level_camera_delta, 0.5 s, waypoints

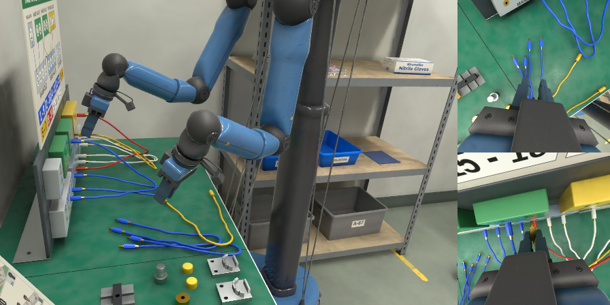R -410 427 1094, -40 91 -12, -28 0 96, 11. L -126 468 809, -41 89 20, 44 0 90, 24. Base. Camera 613, 3 39 92, 100 -7 0

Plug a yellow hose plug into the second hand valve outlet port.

R499501501500499498489 L500500500 B500500500
